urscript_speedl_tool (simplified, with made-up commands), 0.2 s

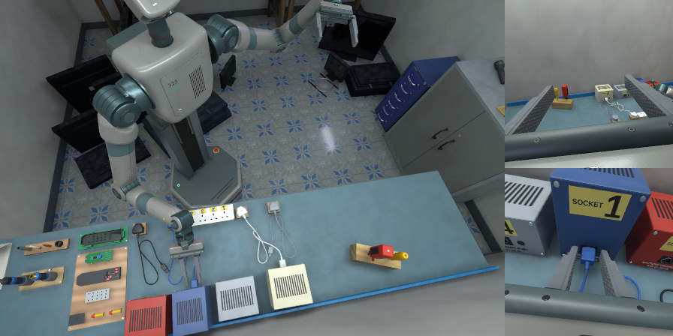R -212 1086 -11, 15 55 -82, -98 0 -17, 40. L 335 601 808, -3 7 -100, -99 -11 2, 128. Base. Camera 1150, 3 91 42, 100 -3 0

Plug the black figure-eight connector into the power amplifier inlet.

right: speedl(in_tool([-0.008, 0.114, -0.097, 0.30, 0.00, -0.21]), a=5)
right: rq_move(165)
left: speedl(in_tool([0.000, -0.002, 0.001, 0.00, 0.00, 0.00]), a=5)
left: rq_move(0)
set_base([0.000, 0.000, 0.00])
